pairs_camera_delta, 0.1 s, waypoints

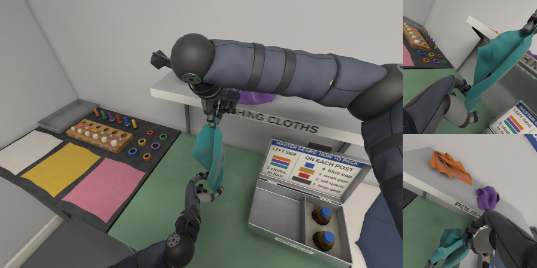R 35 -39 479, 0 73 68, 56 -56 60, 0, tips 13 35 126, 23 49 125, 8 51 127, -11 43 56, -22 42 51. L 44 161 580, 79 -20 58, 58 55 -60, 38, tips 15 -20 124, 23 -73 126, 6 -72 125, -10 -40 66, -21 -40 59. Head 0 43. Camera 721, 0 -73 -68

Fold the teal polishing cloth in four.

R: position x=+0 y=+1 z=+1 rotation rx=-0.1 ry=-0.4 rz=-0.3 grip=-1 thumb thumb_x=+5 thumb_y=+34 thumb_z=-15 index index_x=-3 index_y=-15 index_z=-6 middle middle_x=-4 middle_y=-17 middle_z=-10 ring ring_x=+0 ring_y=+0 ring_z=+0 little little_x=+1 little_y=-1 little_z=+2 | L: position x=+0 y=+0 z=-1 grip=-14 thumb thumb_x=+0 thumb_y=-6 thumb_z=+0 index index_x=+0 index_y=+9 index_z=+0 middle middle_x=+0 middle_y=+8 middle_z=+0 ring ring_x=+0 ring_y=+0 ring_z=+0 little little_x=+0 little_y=+0 little_z=-1 | head pan=-0.2 tilt=-0.1
